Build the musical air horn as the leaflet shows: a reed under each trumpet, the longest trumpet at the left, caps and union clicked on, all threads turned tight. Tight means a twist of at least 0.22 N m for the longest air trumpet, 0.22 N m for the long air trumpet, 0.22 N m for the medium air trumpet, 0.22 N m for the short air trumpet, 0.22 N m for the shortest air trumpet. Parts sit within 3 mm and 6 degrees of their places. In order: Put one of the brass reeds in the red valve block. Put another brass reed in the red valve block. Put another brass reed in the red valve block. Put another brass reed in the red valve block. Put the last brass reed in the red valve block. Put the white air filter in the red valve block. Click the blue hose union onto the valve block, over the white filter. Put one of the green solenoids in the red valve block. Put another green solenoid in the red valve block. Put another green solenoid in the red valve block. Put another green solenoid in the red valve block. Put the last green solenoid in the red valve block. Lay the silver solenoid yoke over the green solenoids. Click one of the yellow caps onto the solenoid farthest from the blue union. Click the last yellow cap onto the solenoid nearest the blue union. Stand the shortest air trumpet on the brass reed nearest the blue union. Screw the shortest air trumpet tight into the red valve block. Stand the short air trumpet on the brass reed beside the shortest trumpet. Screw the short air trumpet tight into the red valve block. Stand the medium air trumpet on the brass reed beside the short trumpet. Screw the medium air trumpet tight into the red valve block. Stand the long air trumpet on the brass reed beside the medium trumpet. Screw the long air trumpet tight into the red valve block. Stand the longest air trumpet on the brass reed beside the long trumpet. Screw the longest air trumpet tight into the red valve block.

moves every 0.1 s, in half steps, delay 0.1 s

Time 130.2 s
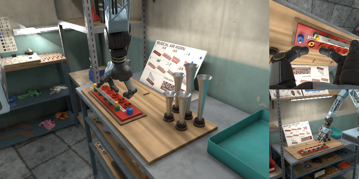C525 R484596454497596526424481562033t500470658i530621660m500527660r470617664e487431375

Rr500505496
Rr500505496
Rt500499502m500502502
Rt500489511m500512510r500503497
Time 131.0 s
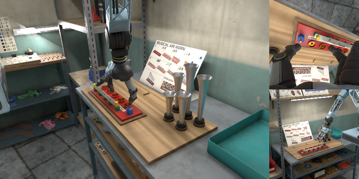C525 R484596454497596526424481562129t500425679i530624658m500577681r470623658e488431375

Rt500482497i500501499m500513498
Rm500507498
hold
R502494498t500502499m500498499
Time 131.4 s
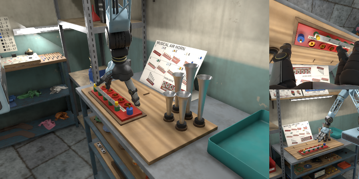C525 R484596454497596526424481562152t500408676i530625656m500590678r470625657e488431375

R504480498500504500500t500506500m500494500
R510468495500508498500t500508499m500491500
R518464493500510496500t500509500m500490500
R523466490500512496500t500510500m500490500
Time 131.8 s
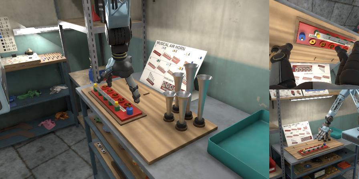C525 R485591454499596526426482565143t500415676i530625657m500582678r470625657e486428373

R529470488500516496500t500509500m500490500
R531474486500516494500t500507500m500490500
R533474488500516494500t500506500m500489500
R533476488500518494500t500506499m500489500
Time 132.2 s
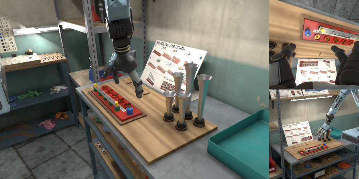C525 R492584451506596526434484573118t500426677i530625657m500567678r470625657e478420372

R537480485498520494500t500507499m500489500
R537482487497520492500t500508499m500489500
R537484487497520492500t500508500m500489500
R539486487497522492500t500509500m500489500
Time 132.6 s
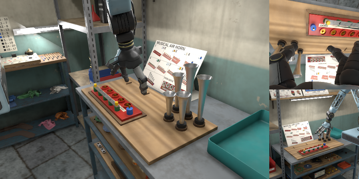C525 R499581448513596524444488582099t500433676i530625657m500556678r470625657e474416374

R539488487498522494500t500509500m500495500
R541490489497522492500t500509500m500496500
R541492487497522492500t500509500
R539494489495520492500t500509500
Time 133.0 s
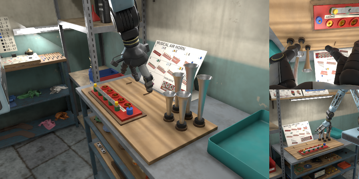C525 R509578445522596519459491591081t500444676i530625657m500548678r470625657e467412381

R541496489496520494500t500500499i500499501m500495500r500499501
R543498489496520494500t500507500i500496504m500485498r500495504
R541502487496518494500t500502500i500499500m500500499r500500501
R539504491496518494500t500504500i500501499m500504500r500501499
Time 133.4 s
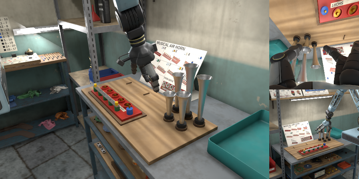C525 R518578442528595513472495596066t500449676i530622659m500539677r470622659e467412385

R541508491496518494500m500508501
R541512491498516494500
R539516491498514494500
R534520494496512496500e517522519
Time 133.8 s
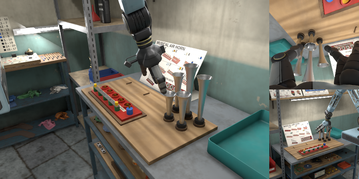C525 R526580441532594508483498598072t500451676i530625657m500546678r470624657e468414388

R528526496496510496500e519526517
R522524498498506498500e513520519
R510512499500502498500e505510514
R502502500
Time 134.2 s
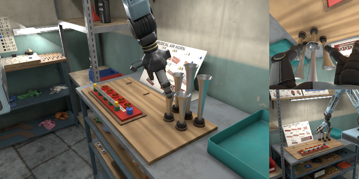C525 R532585440534594504489500599072t500451676i530625657m500546678r470624657e472420392

hold
hold
R508518501
R516536501
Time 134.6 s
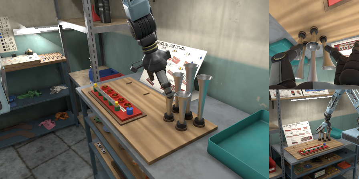C525 R532585440534594504489500599072t500451676i530625657m500546678r470624657e472420392

R520548503
R516544503
R506526502
R504506500
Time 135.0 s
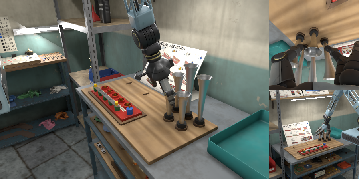C525 R535595440534594504489500599072t500451676i530625657m500546678r470624657e477427398

hold
hold
Rt500502500m500498500
Rt500505500m500495500
hold
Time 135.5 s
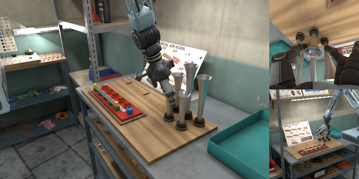C525 R535595440534594504489500599072t500451676i530625657m500546678r470624657e477427398

Rt500505500m500495500
Rt500505500m500495500
Rt500505500m500495500
Rt500505500m500495500
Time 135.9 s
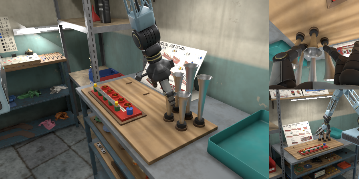C525 R535595440534594504489500599059t500457676i530625657m500540678r470624657e477427398

Rt500505500m500495500
Rt500505500m500495500
Rt500505500m500494500
Rt500505500m500494500
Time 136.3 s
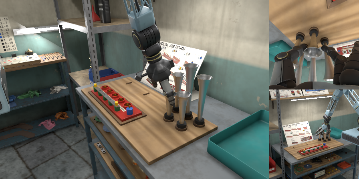C525 R535595440534594504489500599050t500461676i530625657m500534678r470624657e477427398

Rt500505500m500494500
Rt500505500m500494500
Rt500505500m500495500
Rt500505500m500495500
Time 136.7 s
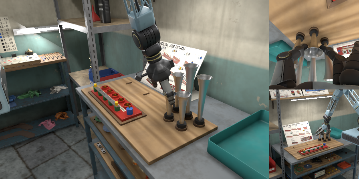C525 R535595440534594504489500599036t500468676i530625657m500527678r470624657e477427398

Rt500501500m500494500
Rt500505499i500497502m500490497r500498502
Rt500511496i500493506m500481492r500494505
R500498498t500517494i500493506m500474488r500493506
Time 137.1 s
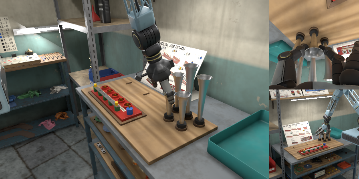C525 R535595440534594504489500599031t500470676i530623658m500524679r470624658e477427398

R500488500i500492506m500475489r500492506
R498474500t500515495i500492506m500474489r500492506
R492460501500498500500t500515496i500492506m500473489r500492506
R482450505500494500500i500492505r500492505
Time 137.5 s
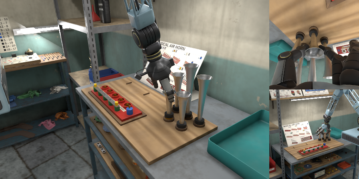C525 R535591440534594504489500599027t500473674i530614666m500523678r470614665e475424395

R463440515502488502500t500514496i500492505r500492505
R446434524502482502500i500492505r500492505
R432436529504474502500i500492505r500492505e459452463
R420446536504468502500i500492504r500492504e460456469
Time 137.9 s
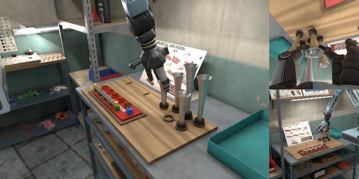C525 R528580443533594508481498598027t500473674i530605671m500523678r470606671e469416390

R415462538504466502500e462464479
R409474543504464504500r500495502e467472490
R407492545504464504500i500497501r500496502e472482504
R409504547506466504500
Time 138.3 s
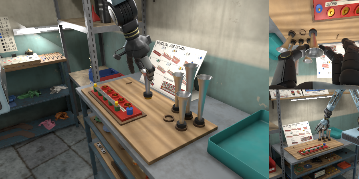C525 R508571453529594520454495589027t500473674i530597675m500523678r470597675e458407387

R417520542504472504500e490502529
R430528537502478504500e517516515
R450536526502484504500e536528503
R469534516502488502500
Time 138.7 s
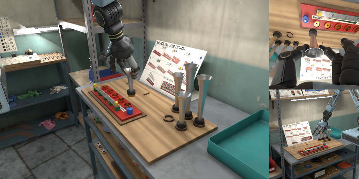C525 R492574461523594526439493579027t500473674i530595676m500523678r470594676e458408391

R483524511
R492516505502496502500
R498512500
R500512498
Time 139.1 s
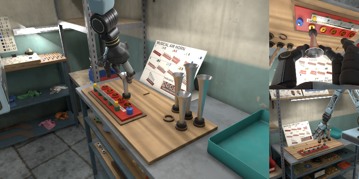C525 R488580464520594529435491575027t500473674i530595676m500523678r470594676e465413391

R500512500
R498512502
R500512500
R502510498
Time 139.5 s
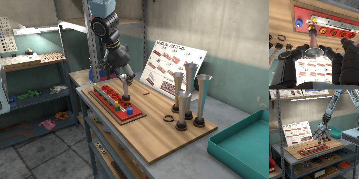C525 R488583464520594529434491575027t500473674i530595676m500523678r470594676e469416390

R500506500
hold
hold
hold
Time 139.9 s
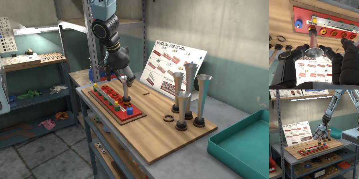C525 R488584464520594529434490575027t500473674i530595676m500523678r470594676e470417390

R500500498
R502502498
hold
R504502498
hold
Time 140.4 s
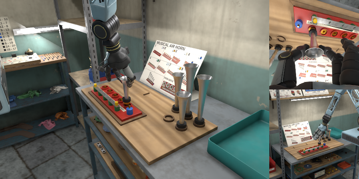C525 R488585464520594529434490575027t500473674i530595676m500523678r470594676e471418389

R504500496
hold
R502502498
R500504500
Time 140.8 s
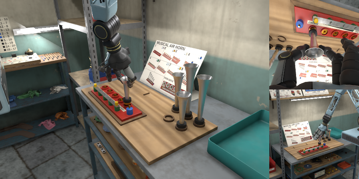C525 R489585463520594529434490575027t500473674i530595676m500523678r470594676e472418389

R500506500
R500506500
Rt500513497m500472488
R500502500
